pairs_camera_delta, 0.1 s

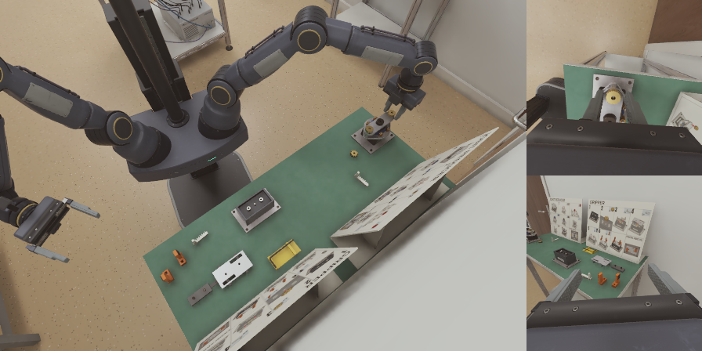R -454 148 707, 93 37 -1, -32 80 -51, 110. L 439 -215 973, 4 45 89, 63 68 -38, 35. Base. Camera 890, -4 -45 -89

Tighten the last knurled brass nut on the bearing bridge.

R: position x=+0 y=+0 z=+0 | L: position x=+0 y=+0 z=+0 rotation rx=-1.2 ry=-12.7 rz=-24.9 | base forward=+0 left=+0 turn_left=+0.0
